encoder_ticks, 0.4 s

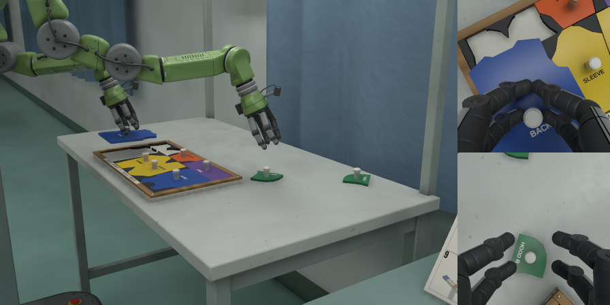R joints 18 11 44 40 14 -87 142, 634 -426 122, 31 -29 -91, -69 -73 0, 40, tips 18 -28 147, 18 28 147, -18 28 147, -18 -28 147. L joints -33 -59 75 80 24 -87 120, 368 17 109, 33 -18 -93, -48 -88 0, 0, tips 18 4 146, 18 -9 146, -18 -16 147, -18 16 147. Torso joints 801. Base. Camera -188 -1602 491, 48 83 -27, 86 -50 -2
2253,2177,2554,2500,2209,1062,3661,40,18,-28,147,18,28,147,-18,28,147,-18,-28,147,1667,1373,2903,2953,2317,1058,3417,0,18,4,146,18,-9,146,-18,-16,147,-18,16,147,801,0,0,2048

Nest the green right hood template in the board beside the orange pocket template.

2248,2206,2524,2438,2177,1140,3645,40,18,-28,147,18,28,147,-18,28,147,-18,-29,147,1662,1423,2834,2932,2291,1107,3418,0,18,2,144,18,-5,144,-18,-11,145,-18,10,145,797,0,0,2048
